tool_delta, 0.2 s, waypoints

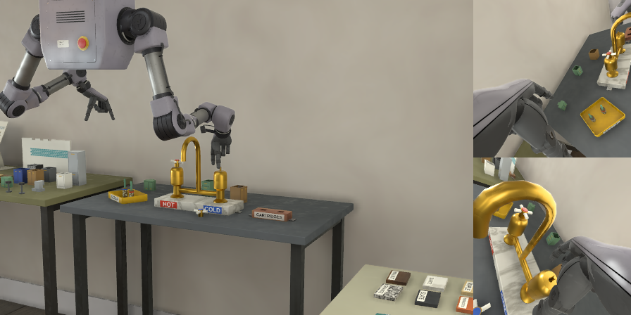R -78 365 2371, 0 100 0, -16 0 99, 57, tips 15 -4 124, 25 93 126, 5 44 74, -11 40 66, -27 38 60. L -602 203 2637, 0 100 0, -86 0 -52, 71, tips 15 12 123, 26 -105 125, 5 -44 74, -11 -40 66, -27 -38 59. Base. Camera 561, 0 14 99, 100 0 0

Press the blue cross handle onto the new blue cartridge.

R526471519499500502487t500510500i499490500m500499500r500500499l500500499 L500501500500500500501t500501500i500500500m500500500r500500500l500500500 B500500500
